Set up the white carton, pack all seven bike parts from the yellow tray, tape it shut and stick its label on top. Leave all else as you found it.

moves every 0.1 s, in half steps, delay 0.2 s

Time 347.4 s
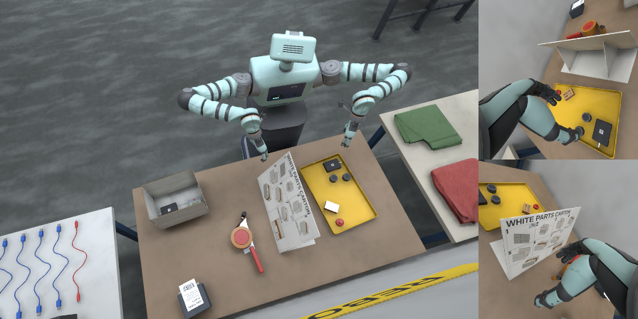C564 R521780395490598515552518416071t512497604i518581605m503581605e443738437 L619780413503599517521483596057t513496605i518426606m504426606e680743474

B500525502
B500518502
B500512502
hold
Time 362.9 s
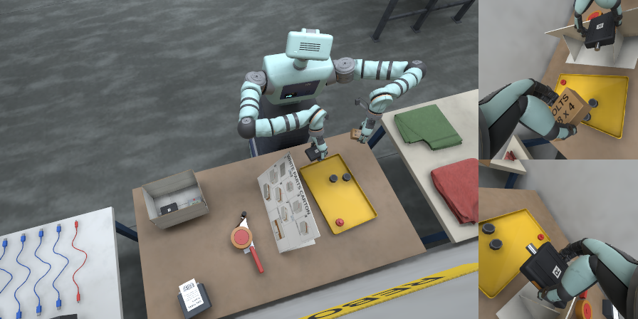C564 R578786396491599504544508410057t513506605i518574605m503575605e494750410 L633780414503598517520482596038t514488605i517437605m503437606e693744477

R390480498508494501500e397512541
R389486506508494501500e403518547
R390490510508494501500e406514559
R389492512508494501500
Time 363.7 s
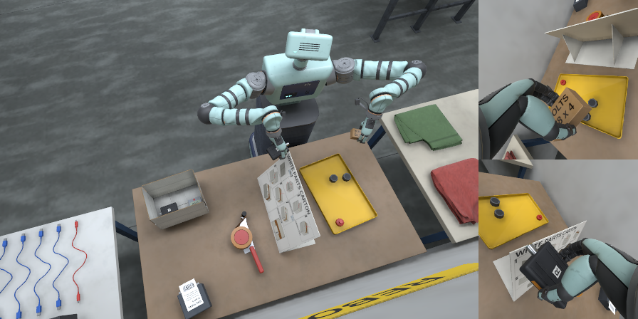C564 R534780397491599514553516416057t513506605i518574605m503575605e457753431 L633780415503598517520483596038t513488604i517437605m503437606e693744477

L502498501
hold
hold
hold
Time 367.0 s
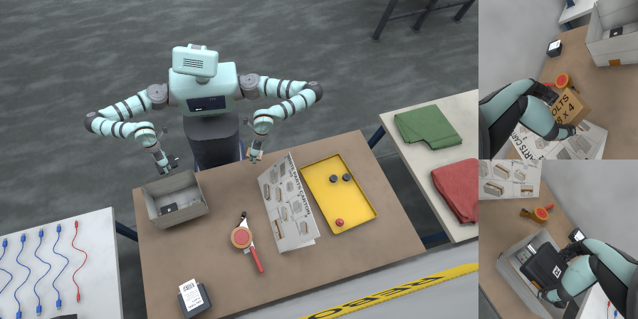C564 R404781379492599515546517413057t513506605i518574605m503575605e326753417 L503780389505598517527482595039t512488604i517437605m504437606e564744446

B501449496
B500454496
B500460497
Lt503470492 B501465497
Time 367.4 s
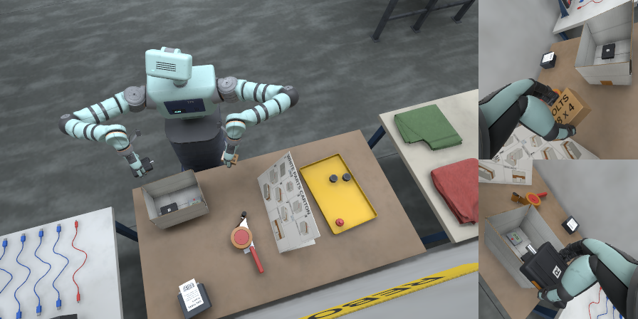C564 R378781376492599515545517412057t513506605i518574605m503575605e302753416 L478780385505598517528482594039t512488604i517437605m504437606e541744442

B501471498
B501478498
B500484499
B500491499
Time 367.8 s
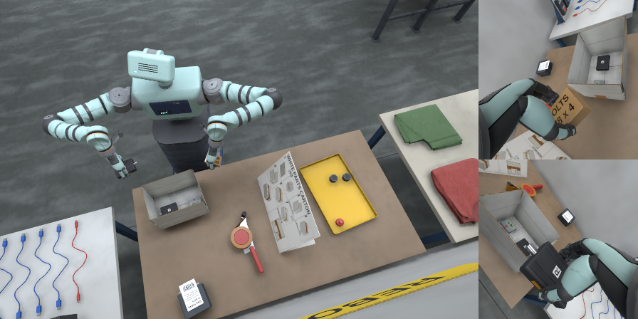C564 R362781375492599515545517412057t513506605i518574605m503575605e288753415 L462780383505598517529482594039t513488604i517437605m504437605e527744440

hold
hold
hold
hold
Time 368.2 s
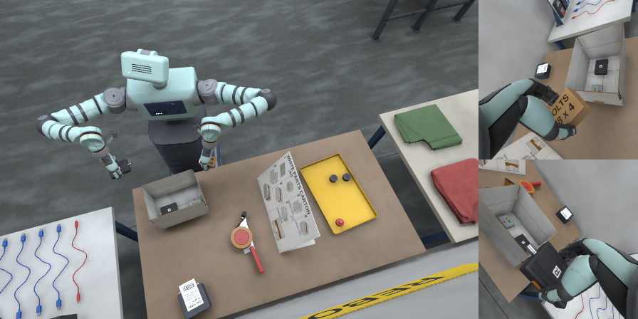C564 R359781375492599515544517412057t513506605i518574605m503575605e286753415 L459780383505598517529482594039t513488604i517437605m504437605e525744439

hold
hold
hold
hold
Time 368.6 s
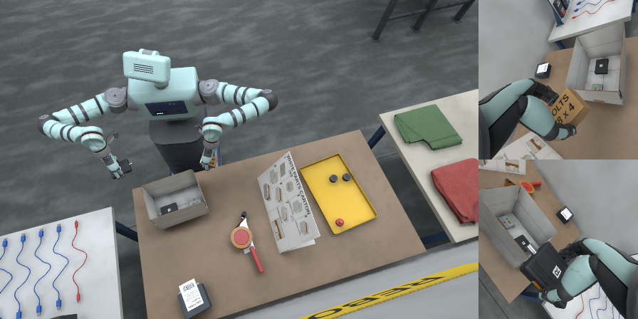C564 R360781375492599515544517412057t513506605i518574605m503575605e286753416 L459780383505598517529482594039t513488604i517437605m504437605e525744439

L480508484501486496500
L459520468504474495500
L449522460505470493500
L449522460505468493500
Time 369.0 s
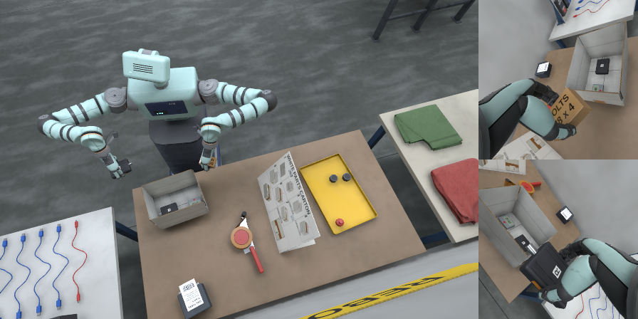C564 R360780375492599515544517412057t513506605i518574605m503575605e286753415 L456782380505598518522481596039t513488604i517437605m504437605e521744432

L450522462505468493500
L452522463505468493500
L452522463503468492500
L452524463503468492500
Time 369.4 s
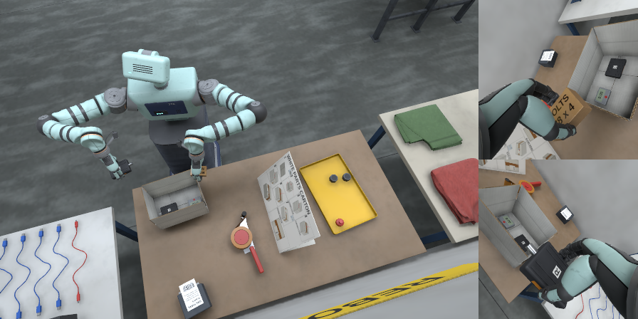C564 R359781374492599515544517412057t513506605i518574605m503575605e286753415 L445788371506597525498475597039t513488604i517437605m504437605e507741417

L454524464504468495500
L456528464504470495500
L470548476501480496500
L485570488499490497500
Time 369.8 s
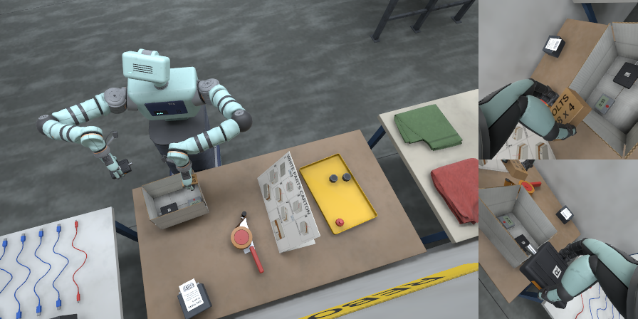C564 R359781375492599515544517412057t513506605i518574605m503575605e286753416 L435794362504595530474472592039t513488604i517437605m504437605e491740407

L496588499
L501600503
L501604503
L501604503
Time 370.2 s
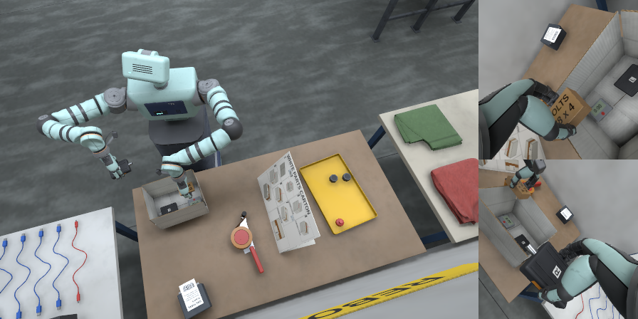C564 R359781375492599515544517412057t513506605i518574605m503575605e286753416 L432811359504595531466472590039t513488604i517437605m504437605e487750402

L501604503
L501602503
L501598503e493576495
L501588503
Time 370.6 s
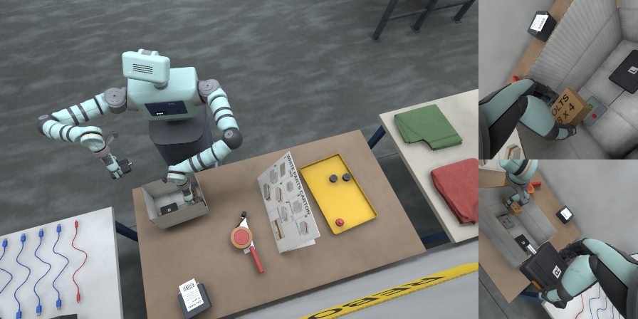C564 R359781374492599515544517412057t513506605i518574605m503575605e286753416 L431835359504595531467472590039t513488604i517437605m504437605e486765399

L503568503
L503546503
L501522503
hold
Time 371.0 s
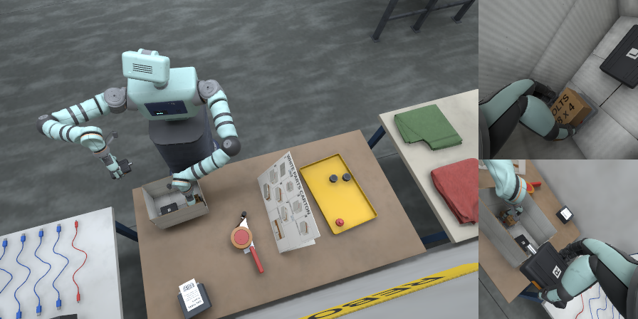C564 R359781375492599515544517412057t513506605i518574605m503575605e286753416 L432854359504595531467472590039t513488604i517437605m504437605e484777399

hold
hold
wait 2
L504498500
hold
